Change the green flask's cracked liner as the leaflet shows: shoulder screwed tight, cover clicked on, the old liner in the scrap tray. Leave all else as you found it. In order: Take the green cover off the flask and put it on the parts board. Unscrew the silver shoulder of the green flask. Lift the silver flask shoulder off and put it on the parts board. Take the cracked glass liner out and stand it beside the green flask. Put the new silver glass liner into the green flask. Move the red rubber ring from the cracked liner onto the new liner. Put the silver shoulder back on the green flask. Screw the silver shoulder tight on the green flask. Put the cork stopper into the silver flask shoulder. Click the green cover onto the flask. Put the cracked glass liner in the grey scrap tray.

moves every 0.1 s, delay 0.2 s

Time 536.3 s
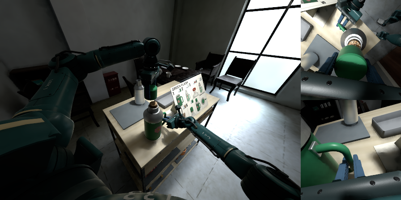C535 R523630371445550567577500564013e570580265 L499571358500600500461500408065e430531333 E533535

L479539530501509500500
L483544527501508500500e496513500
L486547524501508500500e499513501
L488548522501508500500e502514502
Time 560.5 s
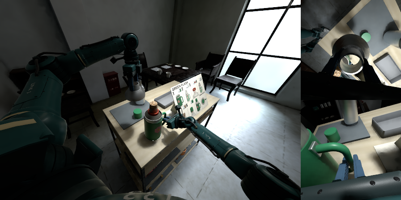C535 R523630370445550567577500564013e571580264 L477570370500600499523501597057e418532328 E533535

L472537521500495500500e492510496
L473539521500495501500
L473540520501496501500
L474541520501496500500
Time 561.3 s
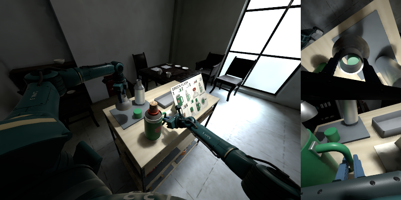C535 R523630370445550567577500564013e571580264 L452606390500600499507501600057e414543326 E533535

L481541519500494500500e518514510
L487536515501496500500e517513509
L492528509501497500500e513510506
L497516504e508506503
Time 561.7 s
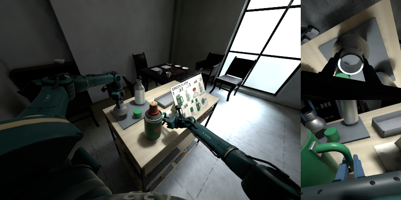C535 R523630370445550567577500564013e571580264 L443624398500600499499501600057e420550330 E533535

L500505501
L501500500
hold
L500500500
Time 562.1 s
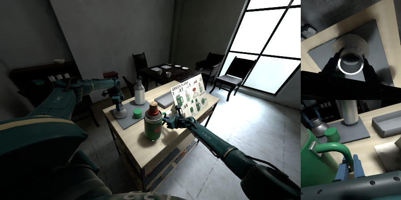C535 R523630370445550567577500564013e570580264 L441631399500600500497500600057e422552331 E533535

L500503500
L500507500
L501508500
L501508500
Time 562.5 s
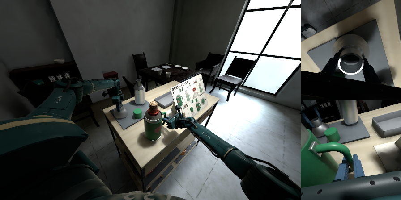C535 R523630370445550567577500564013e570580264 L441632399500600500497500600057e423552331 E533535

hold
hold
L499501500
L499500500500500500520
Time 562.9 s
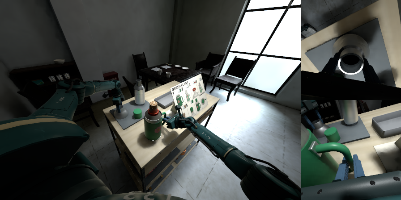C535 R523630370445550567577500564013e570580264 L442634400500600500497500600057e423553331 E533535

hold
hold
hold
hold
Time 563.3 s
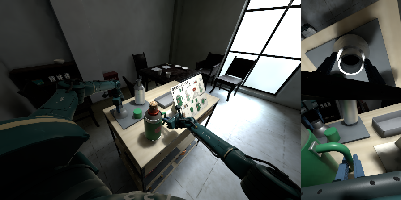C535 R523630370445550567577500564013e570580264 L441634400500600500497500600075e423553331 E533535

hold
L500484500
L501468499500501500500
L506464496500506500503
L512469492500513500500
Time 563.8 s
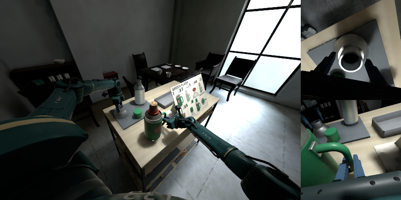C535 R523630370445550567577500564013e570580264 L441627399500600500497500600077e421550330 E533535

L518473488500517500496
L521475485500518500500
L524475483500518500500
L527473482500519500500
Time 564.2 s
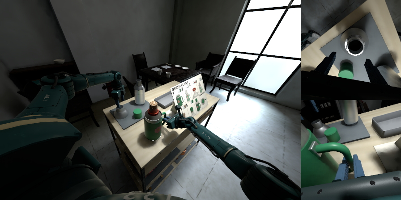C535 R523630370445550567577500564013e570580264 L448615395500600500520500598076e416546328 E533535

L529472480499519500500e498489498
L530473479499519500500e501487500
L532473478499519500500e503489501
L533473478500518500500e504493502
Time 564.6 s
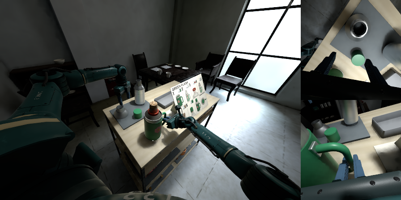C535 R523630370445550567577500564013e571580264 L461603386500600500547500588076e414541327 E533535

L534473477500518500500e506493503
L534474476499519500500
L534476477499519500500
L534478477500519500500
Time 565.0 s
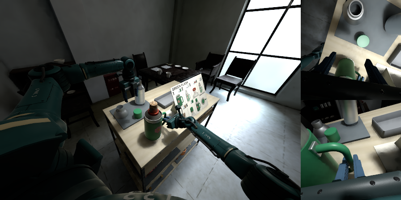C535 R523630370445550567577500564013e571580264 L475591376500600500570500572076e417538328 E533535

L532480477500518500500
L531481478500518500500
L529485479499519500500e516491506
L527488480499519500500e515491505
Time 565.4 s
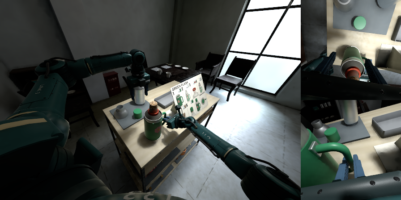C535 R523630370445550567577500564013e571580264 L489582366500600501587500550076e423534331 E533535

L525492481500519500500e514492504
L522495483500519500500
L519500485500519500500
L516504486500518500500
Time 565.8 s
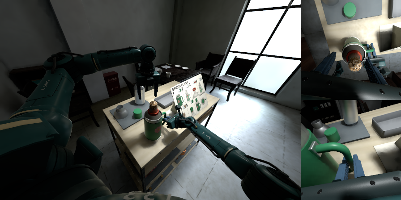C535 R523630370445550567577500564013e571580264 L500578358500600500597500523076e429531333 E533535

L511506490500515500500
L507506493499512500500
L503504497499507500500
hold
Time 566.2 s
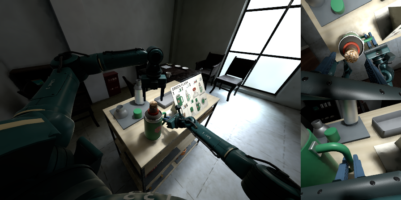C535 R523630370445550567577500564013e571580264 L505580353500600500600500500076e432531334 E533535

hold
L499511500500499500486
L499522500
L500527501
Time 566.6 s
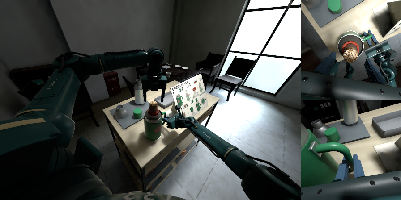C535 R523630370445550567577500564013e571580265 L505582353500600500600500498074e432532334 E533535

L500526501500500500492
L500522500
L500516500
L500509500
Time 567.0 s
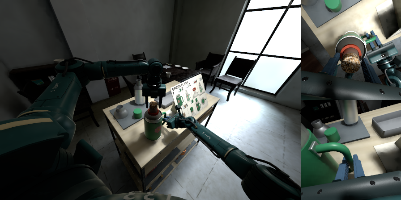C535 R523630370445550567577500564013e571580264 L505592353499600500600501498057e432536334 E533535

L500503500
hold
L500500500500500500460
L500500500500500500460
L500500500500500500460
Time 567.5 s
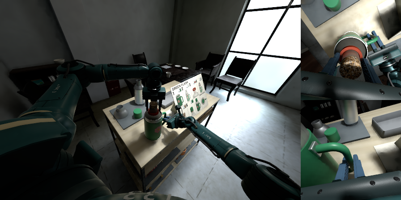C535 R523630370445550567577500564013e571580264 L505595353500600500600500498057e432537335 E533535

L500500500500500500460
L500500500500500500490
L500500500500500500490
L500500500500500500490
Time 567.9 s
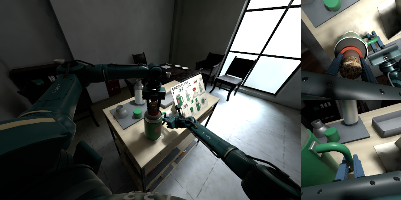C535 R523630370445550567577500564013e571580264 L505595353500600500600500498044e432537335 E533535

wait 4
L500494500e499493499
L500486500
L501471500
L501458500
L501450500
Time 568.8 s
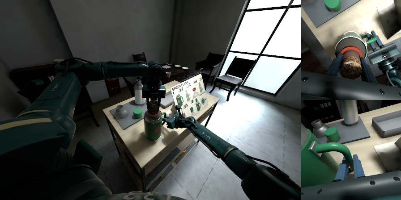C535 R523630370444550567577500564013e571580264 L505590353499600499600501498044e432535334 E533535

L500447500
L500446500
L500446499501500499500e506478496
L500447499e506477495
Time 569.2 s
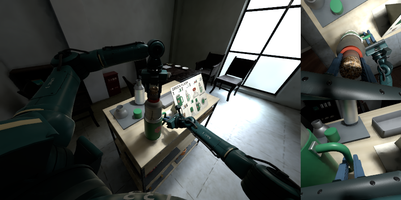C535 R523630370445550567577500564013e571580264 L505568353499600499600501498044e434527333 E533535

L500449502e509474494
L499457516e511470492
L497467531e515474493
L495480543500499500500e519486497
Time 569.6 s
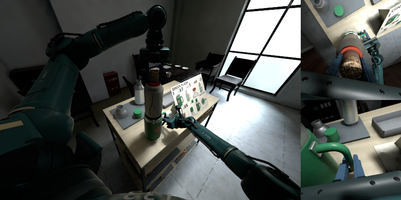C535 R523630370445550567577500564013e570580264 L505547356500600500600500498044e438516331 E533535

L494490549e524495502
L495503550501499500500e526502505
L497516546501498500500e526508506
L500531537e519514507
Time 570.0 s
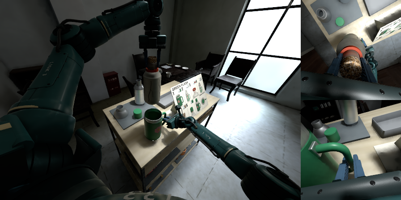C535 R523630370445550567577500564013e571580264 L503542375500600499600500499044e448513331 E533535

L503543526500499500500
L506549514500499501500
L508551507500498501500
L509551503
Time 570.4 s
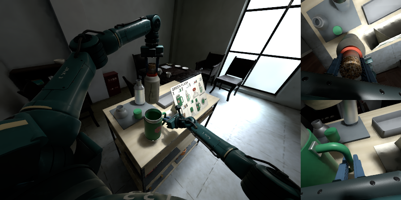C535 R523630370445550567577500564013e571580264 L504559387500600500600500501044e453520334 E533535

L510551500500499500500
L511550499
L511548498500499500500
L509540498
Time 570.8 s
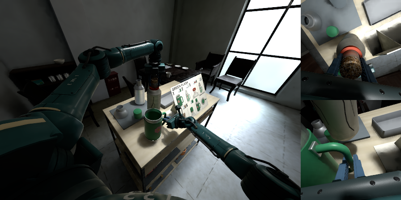C535 R523630370445550567577500564013e571580264 L508581388500600500600500503044e453531337 E533535

L505530499
L502516500e502504500
hold
hold
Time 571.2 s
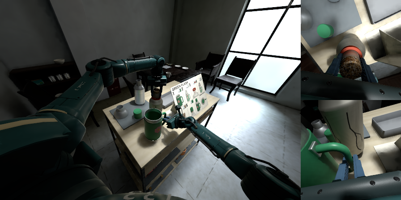C535 R523630370445550567577500564013e571580264 L511596388500600500600500504044e454537338 E533535

L500498499
hold
L500502500
L500506500
L500508500
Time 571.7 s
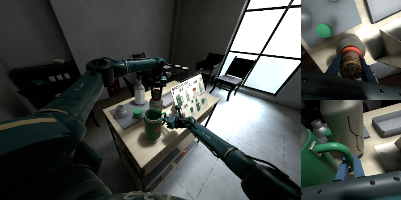C535 R523630370445550567577500564013e571580264 L511596388500600500600500504044e455537338 E533535

L500506500
L499503500
hold
hold
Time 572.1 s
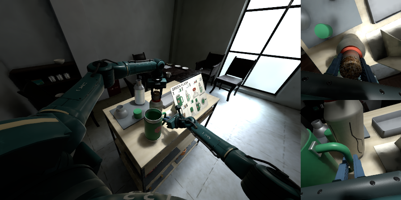C535 R523630370445550567577500564013e571580264 L511599388500600500600500504044e455538338 E533535

L500500499
L500500499500500500520
hold
hold
hold
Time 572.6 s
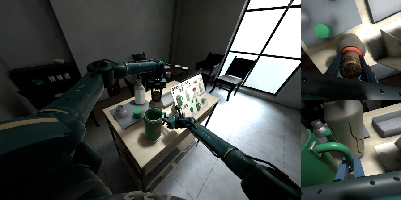C535 R523630370445550567577500564013e571580264 L511598388500600500600500504045e454538338 E533535

hold
hold
L500485500
L500470501500500500517
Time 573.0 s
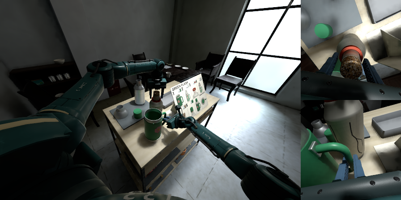C535 R523630370445550567577500564013e571580264 L511599388500600500600500504064e454538338 E533535

L499460502502501499500
L497461503504502499500
L492472508509504497500
L487485513513506495500e470492496
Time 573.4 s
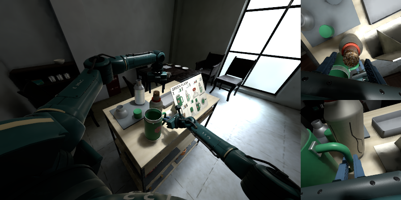C535 R523630370445550567577500564013e570580264 L510584388501600503600499502081e453532337 E533535

L481495517515507495500e466497496
L477498520515507496500e465501494
L474500522516507496500e464504493
L471502524516507496500
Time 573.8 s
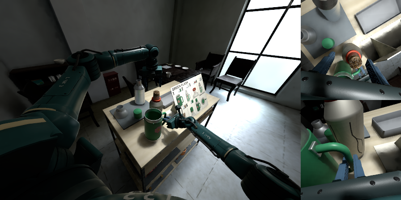C535 R523630370445550567577500564013e571580264 L503580395509597523599493492081e439530335 E533535

L469504526516506496500
L468505527516506497500
L468506527516506498500
L469506527516506498500
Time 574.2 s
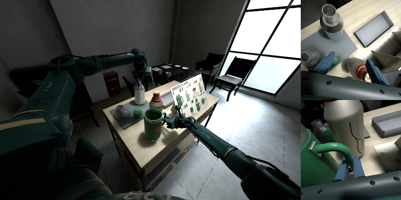C535 R523630370445550567577500564013e571580264 L492581405517589542598490481081e428533333 E533535

L471506526517506498500
L474506525517505498500
L478506524517505498500e485506491
L482505522517505499500e489506494
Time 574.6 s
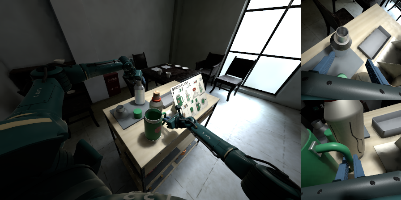C535 R523630370445550567577500564013e571580264 L478584418525574563595494469081e414540327 E533535

L489503517514504499500
L494502511511502499500
L497501506506501500500
hold
